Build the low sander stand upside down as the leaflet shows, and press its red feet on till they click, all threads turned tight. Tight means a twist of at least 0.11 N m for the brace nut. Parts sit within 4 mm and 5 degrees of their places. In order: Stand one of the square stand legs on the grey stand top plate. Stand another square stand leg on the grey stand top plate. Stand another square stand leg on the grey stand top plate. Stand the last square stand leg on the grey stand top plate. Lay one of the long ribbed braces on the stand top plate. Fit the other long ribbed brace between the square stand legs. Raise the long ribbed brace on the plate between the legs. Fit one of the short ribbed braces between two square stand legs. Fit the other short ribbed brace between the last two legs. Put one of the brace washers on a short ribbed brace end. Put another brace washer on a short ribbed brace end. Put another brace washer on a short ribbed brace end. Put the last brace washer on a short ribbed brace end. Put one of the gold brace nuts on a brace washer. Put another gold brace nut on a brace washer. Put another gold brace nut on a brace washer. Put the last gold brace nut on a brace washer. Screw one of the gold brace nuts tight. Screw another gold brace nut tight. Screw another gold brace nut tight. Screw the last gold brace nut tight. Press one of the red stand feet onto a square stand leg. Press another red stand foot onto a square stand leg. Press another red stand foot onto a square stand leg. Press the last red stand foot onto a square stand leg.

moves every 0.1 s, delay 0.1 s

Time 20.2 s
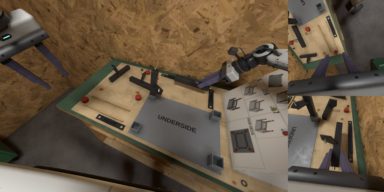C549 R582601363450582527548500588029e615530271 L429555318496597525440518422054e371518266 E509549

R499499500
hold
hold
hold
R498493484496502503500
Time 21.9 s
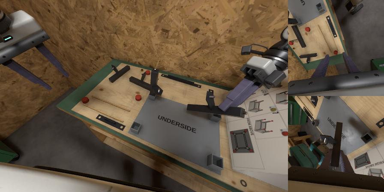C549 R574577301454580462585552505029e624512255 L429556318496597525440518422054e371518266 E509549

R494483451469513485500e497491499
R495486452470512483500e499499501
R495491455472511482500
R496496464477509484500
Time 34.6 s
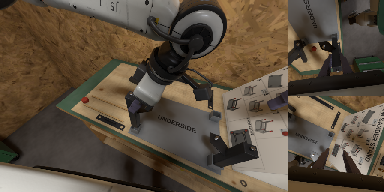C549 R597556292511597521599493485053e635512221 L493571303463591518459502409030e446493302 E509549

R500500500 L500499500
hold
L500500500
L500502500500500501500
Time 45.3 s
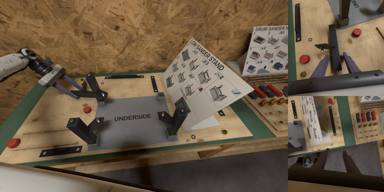C549 R600546294511597522597493478053e633508223 L402617360550587497493501400057e388542291 E509549

hold
L499500500500500500460
L499500500500500500460
L500500500500500500460
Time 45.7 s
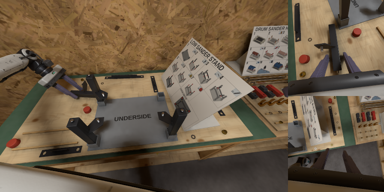C549 R600546294511597522597493478053e633508223 L401617360550587497493501400057e387542291 E509549

hold
L500500500500500500462
hold
L500499500
L500493500
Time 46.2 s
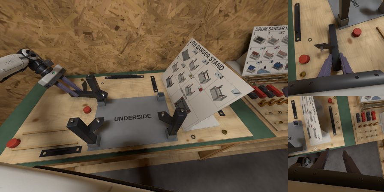C549 R600546294511597522597493478053e633508223 L402617360550587497493500400030e387542291 E509549

L500484500
L501466500
L501455500
L500468500
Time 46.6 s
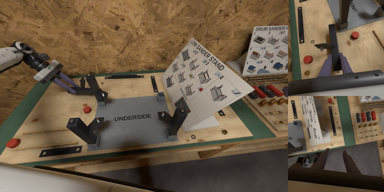C549 R600546294512597521597493478053e633508223 L402607360549587497493501400030e386539289 E509549

L500488500
hold
L501499500
L502496499499499498500
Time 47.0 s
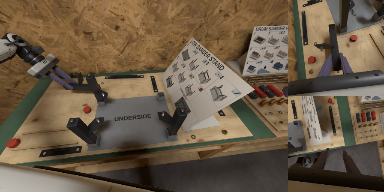C549 R600546294512597521597493478053e633508223 L401602360549587497493500400030e385536289 E509549

Re500500500 L504483499497494497500e498491498
L508468500494487497500
L517456499489480496500
L528452498485476495500
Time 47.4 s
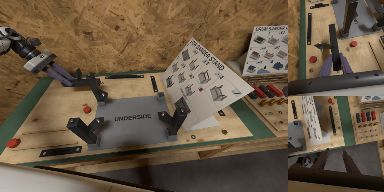C549 R600546294512597521597493478053e633508223 L404593360552585498508493401030e383532288 E509549

L536454497483474494500
L542458497482472494500
L545462497481472493500
L549465497481472493500
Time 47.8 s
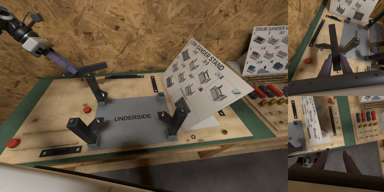C549 R600546294512597521597493478053e633508223 L421574359558581500545467417030e381526284 E509549

L551470496480472493500
L552472496479472492500e501490499
L553475497478473492500e505489504
L554477497477473492500e506491505
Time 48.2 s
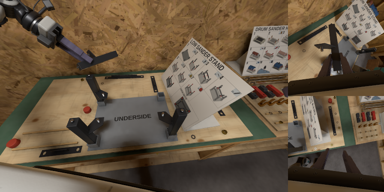C549 R600546294512597521597493478053e633508223 L444561357565576502569441457030e381522284 E509549

L555481497477473492500e507491506
L556482496476474492500
L556485496475474492500
L556488497475474491500
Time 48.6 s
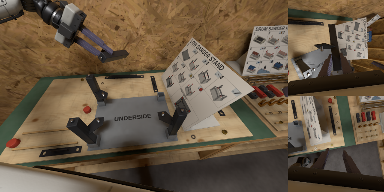C549 R600546294512597521597493478053e633508223 L469553355572569503569428511030e385517287 E509549

L556491497474474491500
L556494497473475491500
L556498498473475491500
L554502498472476491500e521488513
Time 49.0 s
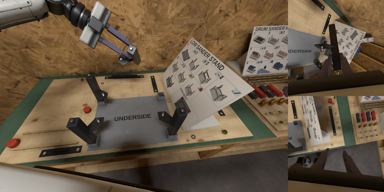C549 R600546294512597521597493478053e633508223 L494550354578562505545437563030e391514292 E509549

L551508497471477491500e523490514
L548515498471477491500e522499515
L543526499471478491500e521505515
L536533499472480491500e520511515
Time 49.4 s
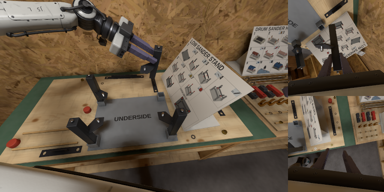C549 R600546294512597521597493478053e633508223 L517555352584554508511470595030e401511299 E509549

L523534500478485493500e513516512
L510530501486490495500e507516508
L502517501493495498500e503510504
L500505500e500504501
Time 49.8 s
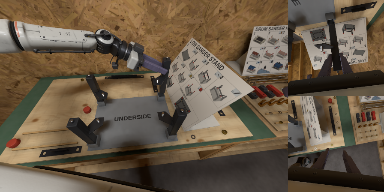C549 R600546294511597521597493478053e633508223 L526569352587548509490499599030e407516304 E509549

hold
hold
L499500500
L500502500
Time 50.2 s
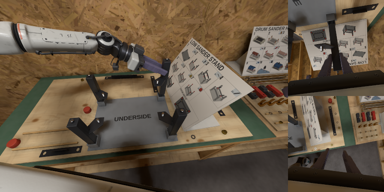C549 R600546294511597521597493478053e633508223 L526570352587549509489500599030e408518304 E509549

L500504500
L501504500500500501500
L500504501
L500505501
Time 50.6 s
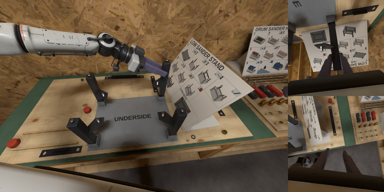C549 R600546294511597521597493478053e633508223 L526572352586550509490500599030e408518304 E509549

L500505500501501500500
L500504500
L500504499500500500500
L500505500
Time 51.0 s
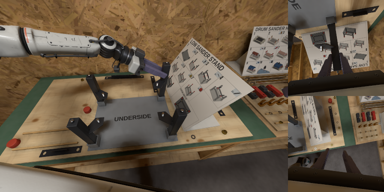C549 R600546294511597521597493478053e633508223 L526574352586550509490499600030e409519305 E509549

L500506500
L499505501
L499504501
L499504501
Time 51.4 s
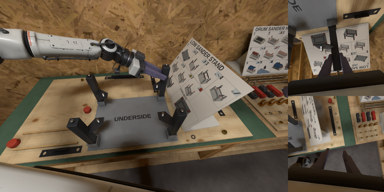C549 R600546294511597521597493478053e633508223 L526577352586551508490500600030e409521305 E509549

L500505501
L500504501
L500504501
L500505501
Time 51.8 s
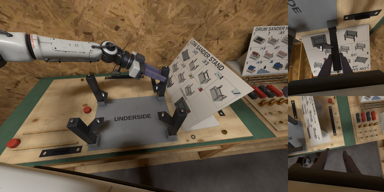C549 R600546294511597522597493478053e633508223 L526579352586550508490500600030e409522306 E509549

L499505501
L499504501
L500504501
L500505501
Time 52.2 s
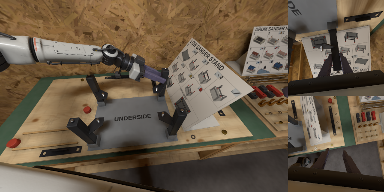C549 R600546294511597522597493478053e633508223 L526581352586550508490500600030e409524306 E509549

L500505501
L499504501
L499503501
hold
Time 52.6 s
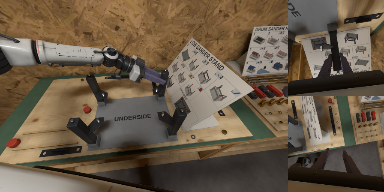C549 R600546294511597522597493478053e633508223 L526584352586550508490500600030e409525306 E509549

hold
L500502501
L499501500501500500524
L499500500
hold
L500501499500500500500
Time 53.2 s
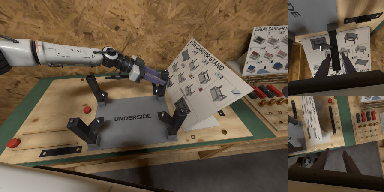C549 R600546294511597521597493478053e633508223 L526583352586550509490500600052e409526306 E509549

L498500499
L488493499
L478487498
L473484497
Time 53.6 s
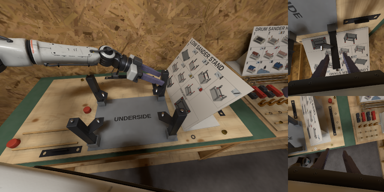C549 R600546294511597521597493478053e633508223 L523582352586550509490500599054e407525305 E509549

L470486499502501502500
L460495508512507507500
L449503518523515513500
L443506523530521517500
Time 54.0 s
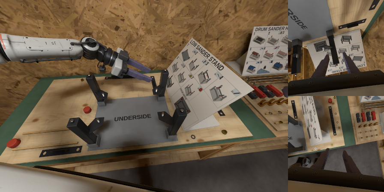C549 R600546294511597522597493478053e633508223 L506577354583555510498486599054e397521299 E509549

L442506524533525520500
L444506523533528521500
L445505522532531522500
L447504522530533523500
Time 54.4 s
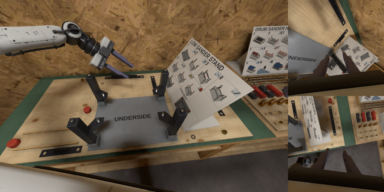C549 R600546294511597522597493478053e633508223 L483580363570570511537450578054e393521295 E509549

L450504521528535523500
L452505520525537523500
L452505520523539523500e511493507
L453505519520540523500
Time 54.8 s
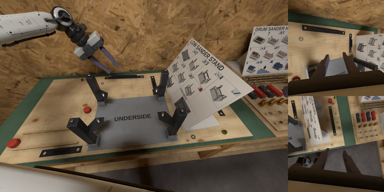C549 R600546294511597522597493478053e633508223 L457582374546588513587452513054e395519296 E509549

L454505518517541523500
L455507518514543524500
L456510518511544524500
L456512518508544523500
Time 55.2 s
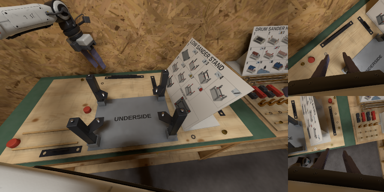C549 R600546294511597522597493478053e633508223 L437584382521597513584489446054e400518300 E509549

L458514517506543523500
L466516514503536519500
L475515510500527514500
L487509506500515508500
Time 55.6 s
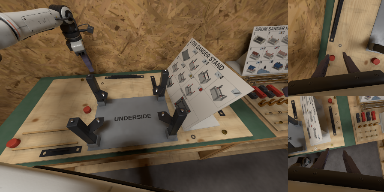C549 R600546294512597522597493478053e633508223 L420591388499599513539513409054e408521305 E509549

L496503502
L500500500
hold
B500500499
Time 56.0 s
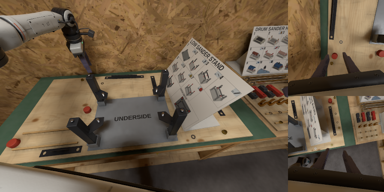C549 R600546294511597522597493478053e633508223 L418592389496599514530514406054e410522306 E509549

B500500490
B500500473
R501500499 L502500500 B500500457
B500500446
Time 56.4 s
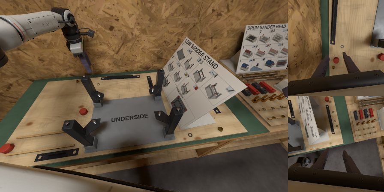C549 R600546294512597521597493478053e633508225 L418592389496599514531514406054e408522304 E509549

R501500499 L502500501 B500500442
B500500445
B500500455
L498500499 B500500471
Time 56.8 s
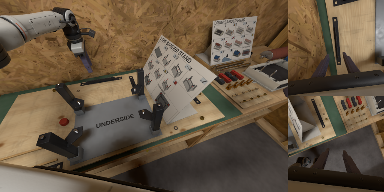C549 R600546293511597522597494478053e633508225 L419592390496599514530514406054e409522305 E509549

R499500501
L497500500
R499500501
L500500500
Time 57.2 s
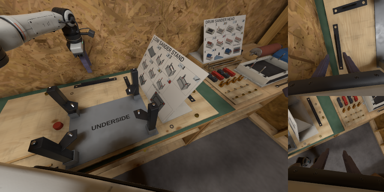C549 R600546294511597522597493478053e634508223 L418592389496599514531514406054e410522306 E509549

hold
hold
hold
L500510500500500500474
L499520501
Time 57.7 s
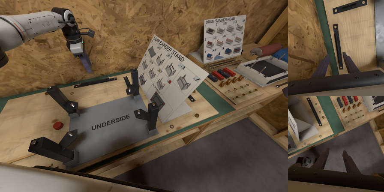C549 R600546294511597522597493478053e633508223 L418592389496599514531514406054e410522306 E509549

L499529501
L499531501
L499527501500500500500
L500520501
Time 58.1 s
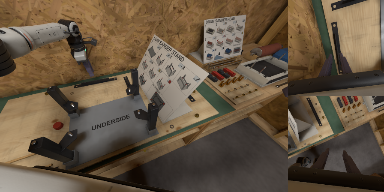C549 R600546294511597522597493478053e633508223 L418602390496599513531514406028e410527307 E509549

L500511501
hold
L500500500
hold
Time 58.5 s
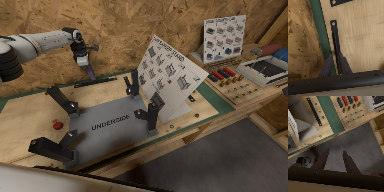C549 R600546294511597522597493478053e633508223 L417609390496599513531514406028e411531307 E509549

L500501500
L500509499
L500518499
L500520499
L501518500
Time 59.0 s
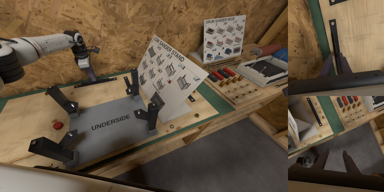C549 R600546294511597522597493478053e633508223 L417613390496599513531514406028e411532307 E509549

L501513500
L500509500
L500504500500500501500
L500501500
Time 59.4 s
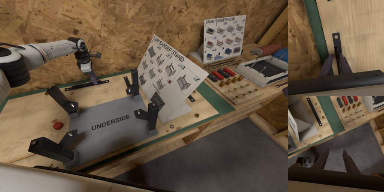C549 R600546294511597522597493478053e633508223 L417619390496599513531514406028e412536308 E509549

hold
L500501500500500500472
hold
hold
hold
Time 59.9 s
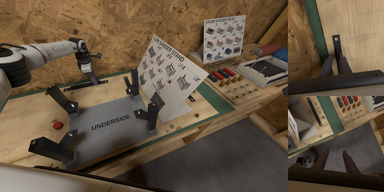C549 R600546294511597522597493478053e633508223 L418619390495599513530514406028e413536308 E509549

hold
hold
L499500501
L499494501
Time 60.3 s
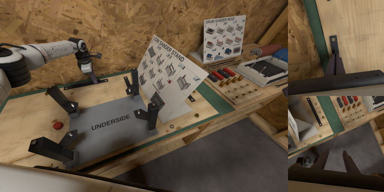C549 R600546294511597522597493478053e633508223 L418619390495599513530514406004e413536308 E509549

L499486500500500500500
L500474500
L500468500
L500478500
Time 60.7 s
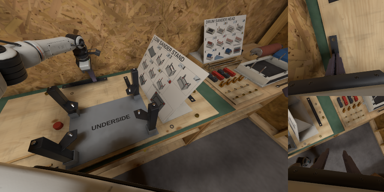C549 R600546294511597521597493478053e633508223 L418614390496599513530514406004e411533307 E509549

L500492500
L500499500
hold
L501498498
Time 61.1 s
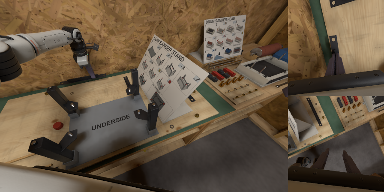C549 R600546294512597521597493478053e633508223 L418608390496599513530514406004e411530307 E509549

L505493491
L509485482499500501500
L514472473498500500500
L518462467
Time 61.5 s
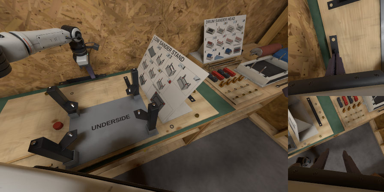C549 R600546294511597521597493478053e633508222 L419606387496599513530514406004e406527304 E509549

L519457466498499500500e480472481
L517455467497499500500e487473484
L517454468
L517453469497500499500
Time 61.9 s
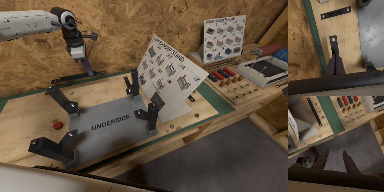C549 R600546294511597521597493478053e633508223 L427587371496599511532512406004e397515297 E509549

L517453469
L517453469498499500500
L517454468497499500500
L518455468497499499500
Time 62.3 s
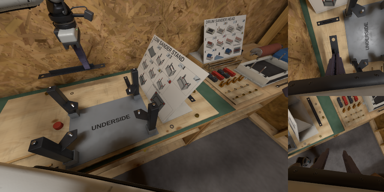C549 R600546294511597521597493478053e633508223 L434570359497600509532510406004e393507291 E509549

L519458465497499499500e501480490
L521464462497500500500
L522484460496500500500
L521508461496499499500
